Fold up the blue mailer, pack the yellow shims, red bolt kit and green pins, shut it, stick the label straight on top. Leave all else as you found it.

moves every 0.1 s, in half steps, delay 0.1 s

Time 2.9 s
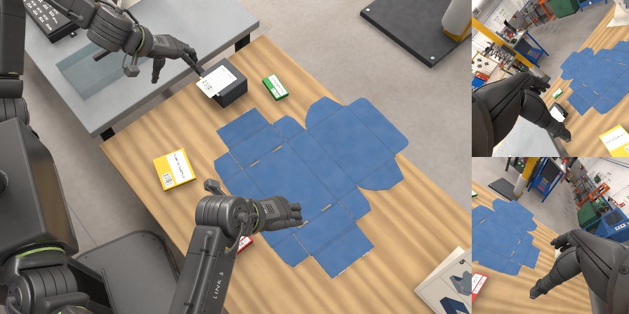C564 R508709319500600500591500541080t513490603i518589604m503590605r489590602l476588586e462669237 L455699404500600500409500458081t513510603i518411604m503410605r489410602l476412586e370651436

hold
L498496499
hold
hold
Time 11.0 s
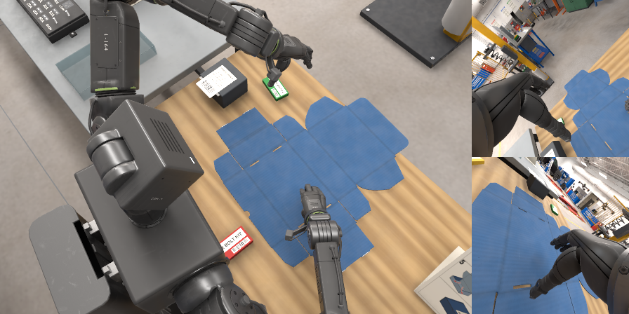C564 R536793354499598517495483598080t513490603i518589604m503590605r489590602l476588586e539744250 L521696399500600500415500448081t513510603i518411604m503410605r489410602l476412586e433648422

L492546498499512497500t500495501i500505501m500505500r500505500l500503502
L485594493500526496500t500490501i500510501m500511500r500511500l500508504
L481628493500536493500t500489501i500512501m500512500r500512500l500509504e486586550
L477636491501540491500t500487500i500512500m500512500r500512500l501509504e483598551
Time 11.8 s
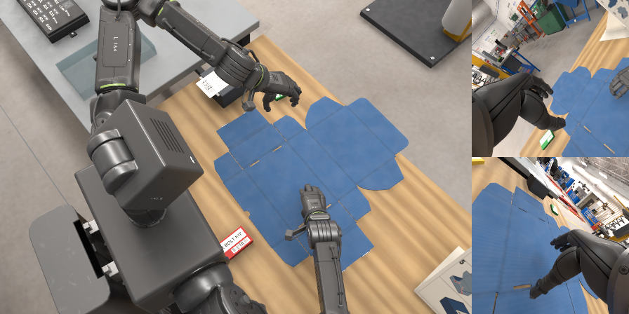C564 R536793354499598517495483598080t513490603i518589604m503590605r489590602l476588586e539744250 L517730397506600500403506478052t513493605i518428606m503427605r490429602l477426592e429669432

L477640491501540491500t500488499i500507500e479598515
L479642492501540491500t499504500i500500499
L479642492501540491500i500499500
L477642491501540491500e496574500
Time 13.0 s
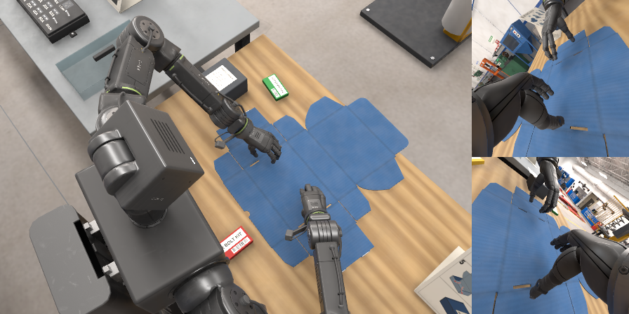C564 R536793354499598517495483598080t513490603i518589604m503590605r489590602l476588586e539745250 L508793394516599493409517538044t512489604i518432606m503432605r490432602l477430592e429708435

hold
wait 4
L498498496
hold
hold
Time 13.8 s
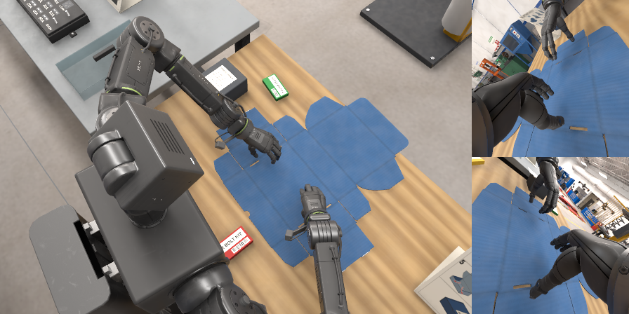C564 R536793354499598517495483598080t513490603i518589604m503590605r489590602l476588586e539745250 L508793394516599493409517538044t512489604i518432606m503432605r490432602l477430592e429708435

hold
R498504499t500502501i500498501m500497500r500497500l500498501 L500504500
R501508498t500508501i500492501m500492500r500492500l500494503 L500508500
R501512498t500511501i500488501m500488500r500488500l500492504 L501512498
R501514498t500512500i500488500m500488500r500488500 L501512498
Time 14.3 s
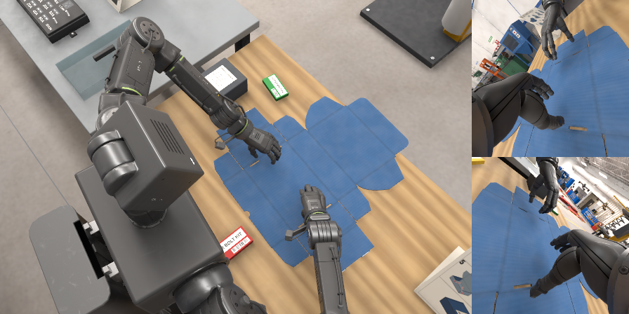C564 R536794354499598517495483598080t513492604i518586605m503587605r490587602l476586587e539745250 L508794394516599493409517538044t512489604i518432606m503432605r490432602l477430592e429709435

R501514498t500512500i500489500m500488500r500488500l501494503 L501514498
R500514500i500495500r500493500l501493502 L502512501
R502512501t500512500i500494500m500496500r500493500l500491502 L502514501
R502514501t500503500i500499500m500498500r500498500l500496501 L500514500
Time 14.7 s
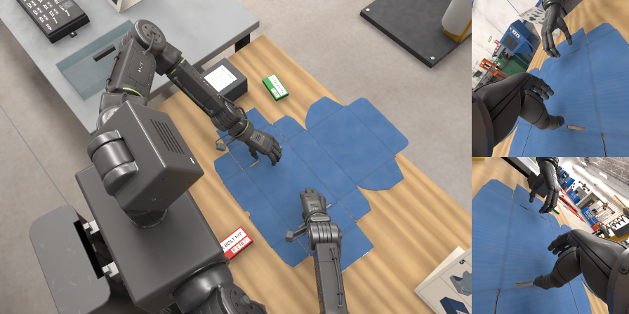C564 R537796354499598517495483598053t513507604i518572606m503572605r490572602l477577591e539745250 L509796394516599493409517538044t512489604i518432606m503432605r490432602l477430592e430711434

R503514499t500506500i500497500m500498500r500497500l500496500 L501514498
R501514498t501519497i500490499m500493499 L501512498
R501512498t500501500i500499500m500499500 L501512498
R501512498t500495500i500501500m500499500 L503512499
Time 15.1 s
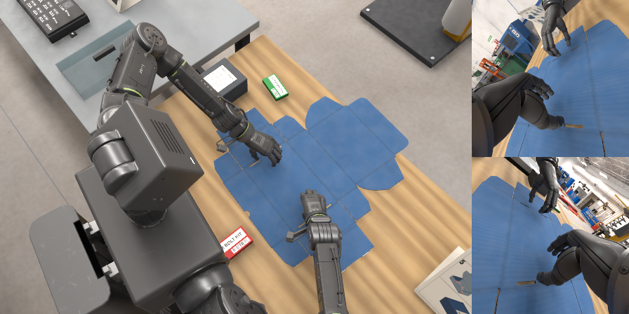C564 R537799354499598517495483598039t513516604i518567605m503569605r490569602l477570592e538746251 L509799394516599493409517538044t512489604i518432606m503432605r490432602l477430592e430713434

R501512498i500504500 L503514499
R501514498499500502500i500501500 L500512500
L500508500
hold
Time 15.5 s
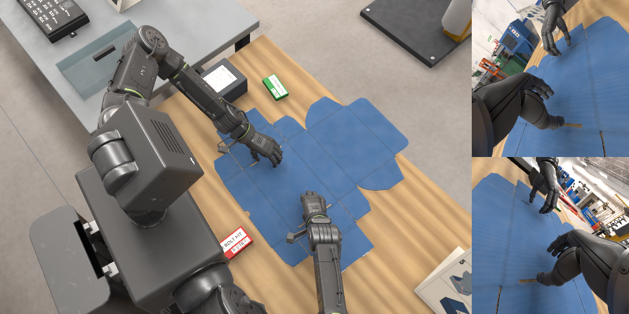C564 R538801354499598517495483598043t513512604i518568605m503568605r490568602l477570592e538746251 L510801394516599493409517538044t512489604i518432606m503432605r490432602l477430592e431715433

hold
hold
L499500497
R500502500503498499500 L499504497
R500508500 L499508497
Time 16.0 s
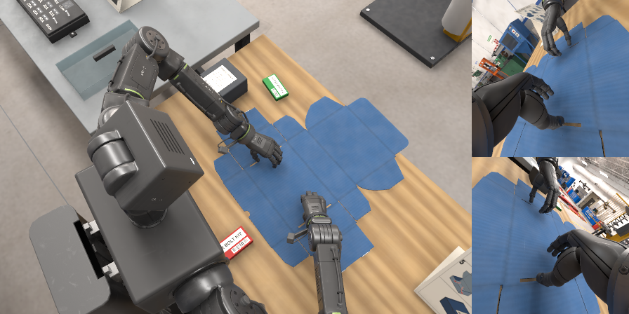C564 R538802354499599517495483598044t513511604i518568605m503568605r490568602l477570592e538746252 L510802395516599493409517538044t512489604i518432606m503432605r490432602l477430592e431715433

R500512500 L499512497501500498500
R499514497501500498500 L498514499
R499512497 L497514498
R498498499500500500500 L498498499
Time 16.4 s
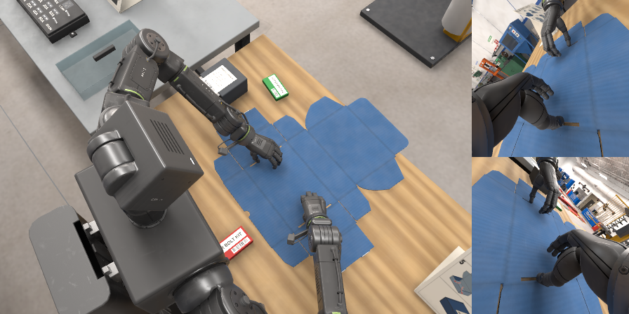C564 R538803354499598518494482598043t512512604i518568605m503568605r490568602l477570592e538747252 L510803394516598494409517538044t512488604i518432606m503432605r490432602l477430592e431717432

hold
L503498499498500499500t502502501
hold
hold
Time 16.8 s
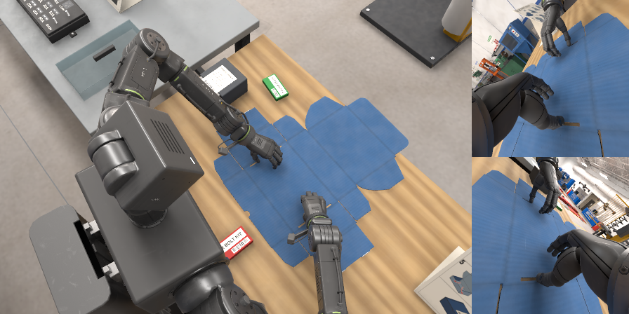C564 R538803355499598518494482598044t513511604i518568605m503568605r490568602l477570592e538747252 L510803394516598493409517538044t513489604i518432606m503432605r490432602l477430592e431716433

Lt501501500
R499500497 L498502499
R499504497 L498504499
R498508499 L498506499
R500512500 L498508499
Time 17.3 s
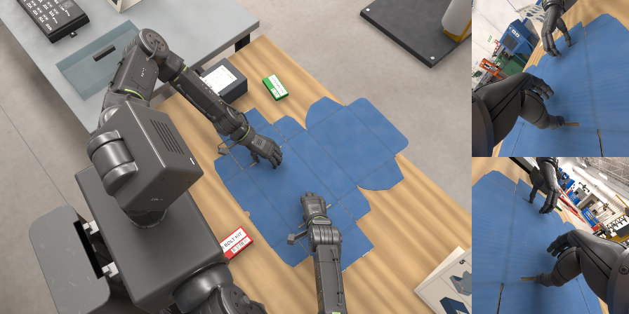C564 R538803355499598518494482598044t513511604i518568605m503568605r490568602l477570592e538747252 L510803394516598493409518538044t512489604i518432606m503432605r490432602l477430592e431717432

R504512498 L507508497
R516510489500502500500 L520508491500502500500
R529508480500504500500t500499501 L535506484498504499500
R537510473500506500500 L545504480498506499500t503499501
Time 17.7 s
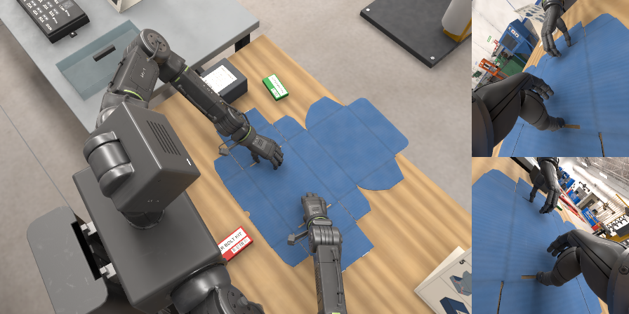C564 R539804354499598517495482598041t515514604i518568605m503568605r490568602l477570592e538746252 L511803394516599494409517539049t512493604i518432606m503432605r490432602l477430592e433716432

R542510469501506498500t496495501 L548502478499508497500t503493501
R542512469501506498500t494492501 L550500476499508497500t502490501
R540512468500506500500t493490501 L550498476499506497500t501488500
R540512468500506500500t491487501 L550498476499506497500t500488500
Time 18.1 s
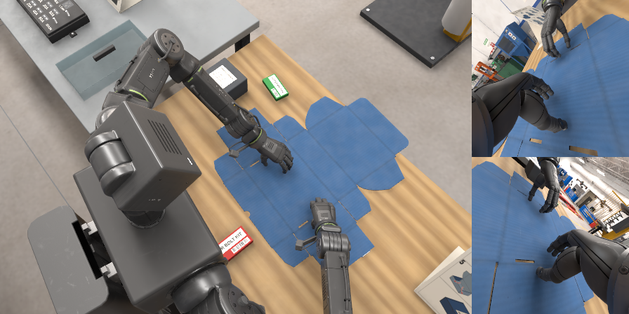C564 R545804350500598518498482598036t518519604i518568605m503568605r490568602l477570592e539744249 L519803390515599493411517543050t514495605i518432606m503432605r490432602l477430592e441716432

R541512467500506500500t490485500 L550496476499506497500t500491499
R541512467501506498500t489482500 L547496477501506498500t499499500
R535512470501506498500t488481500 L540498480500506500500t499503500
R523512477t488480499 L525498485t498504500
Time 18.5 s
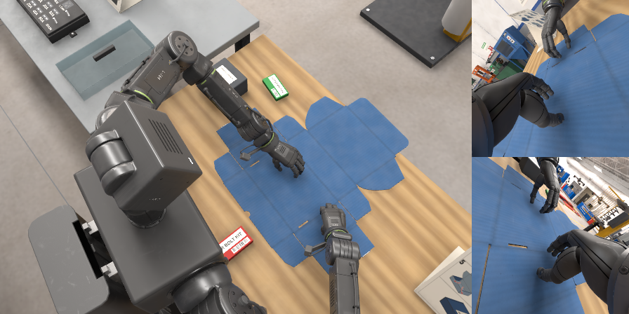C564 R552804345500598518502482598037t516518604i518568605m503568605r490568602l477570592e541741246 L527803387516598492413518546040t514485604i518432606m503432605r490432602l477430592e450716430

Rt487479499 Lt499503500
Rt487479499 L505498496
Rt490481498
Rt492482498
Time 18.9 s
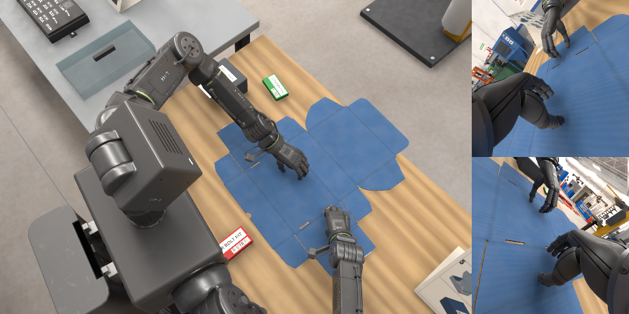C564 R553803344501598518503482598042t511513604i518568605m503568605r490568602l477570592e541740244 L529803385515598491414518547044t513489605i518432606m503432605r490432602l477430592e454716429

hold
Rt496485499
Rt497486499
R495512497t498487499 L492496502500498500500
R476502509502494501500t499488499 L467486513500494500500
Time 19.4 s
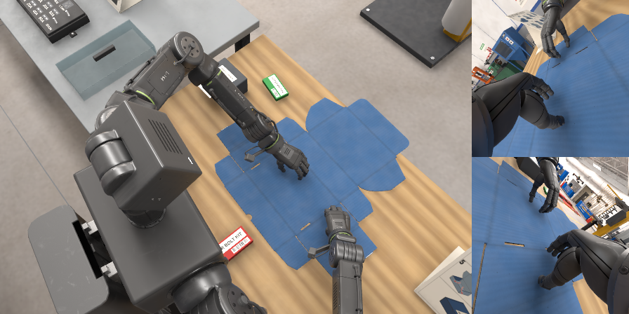C564 R554803344501598517503483598045t509510604i518568605m503568605r490568602l477570592e541740244 L529803385516598491414518547044t513489605i518432606m503432605r490432602l477430592e454716429

R450494524502488501500t500489499 L434482523503488499500
R424494540502482501500t503492500 L405488533503482499500
R415496547502482501500t506499500 L394498536500482500500
R439498535t505507501 L422502528500486500500
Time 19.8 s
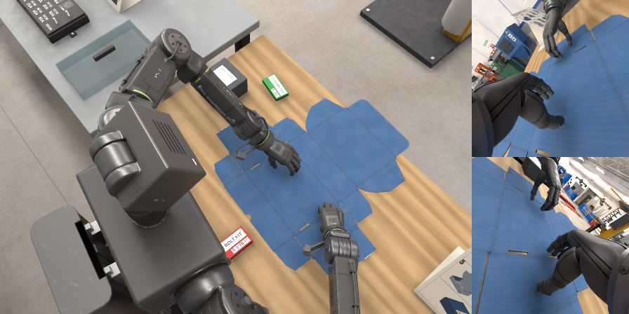C564 R548803347500598517498483598055t507500603i518568605m503568605r490568602l477570592e540742247 L521801389516598493411517542044t513489605i518432606m503432605r490432602l477430592e442716432

Rt503510501
Rt502509501 L489502503
hold
hold
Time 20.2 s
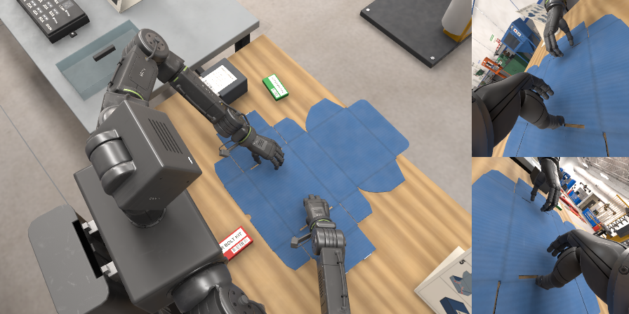C564 R540803352499598517493483598047t512508604i518568605m503568605r490568602l477570592e539745250 L511801393517598494409518536044t513489605i518432606m503432605r490432602l477430592e431717432

hold
hold
hold
L498500496
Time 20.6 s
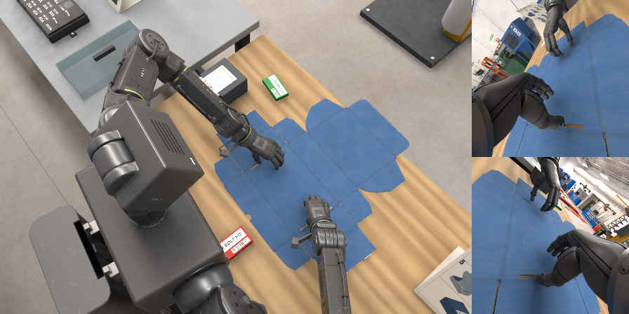C564 R540803352498598518493482598045t512511604i518568605m503568605r490568602l477570592e539745250 L511801392516598494408517536044t513489605i518432606m503432605r490432602l477430592e431717432

hold
hold
L498500499
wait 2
R498500499
R496498500 L497500498500502500500
R493494500499500497500 L495504497
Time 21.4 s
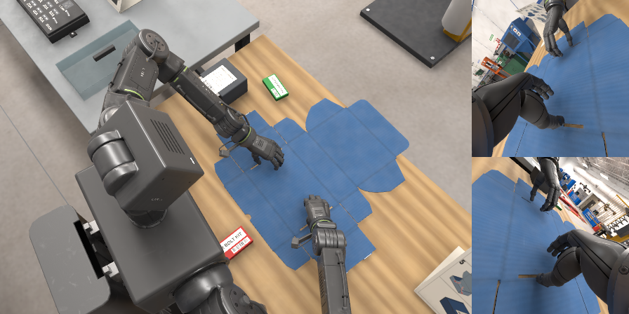C564 R540803352498598518493482598044t512511604i518568605m503568605r490568602l477570592e539745250 L511801392516598494408517536044t513489605i518432606m503432605r490432602l477430592e431717432

R490494501 L495506497500502500500
R493502500 L497510498
R496508500 L498512499
R498512499 L498514499
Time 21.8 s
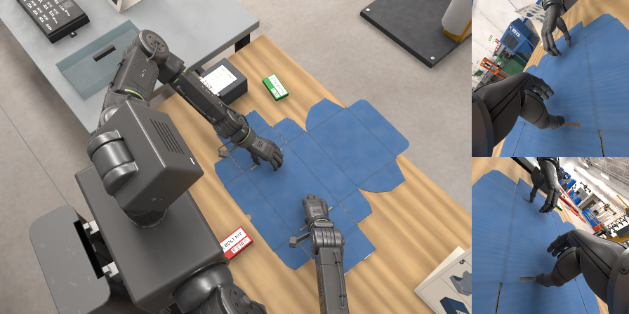C564 R539803352500599517493483598044t512511604i518568605m503568605r490568602l477570592e539745250 L510803392516598494409517537044t513489605i518432606m503432605r490432602l477430592e431717432

R498512499 L499514497
R498498499 L498496499
L500496500
R500498500
